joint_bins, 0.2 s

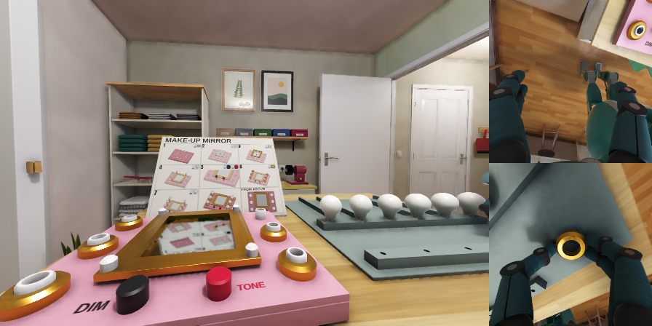R joints 74 123 -89 88 -59 60 -65, 291 -672 25, 0 0 -100, -76 -65 0, 41, tips 0 -29 145, 12 29 147, -12 29 146. L joints 28 120 22 127 -52 91 -40, 320 301 218, 0 0 -100, 0 -100 0, 126, tips 0 75 145, 12 -74 147, -12 -74 147. Torso joints 415. Base. Head -20 2. Camera 185 -31 175, 94 -34 -3, -34 -94 0

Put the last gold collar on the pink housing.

129 132 133 129 127 134 129 52 128 128 128 128 128 128 128 128 128 128 127 128 128 128 128 128 255 128 128 128 128 128 128 128 128 128 128 128 128 128 128 128
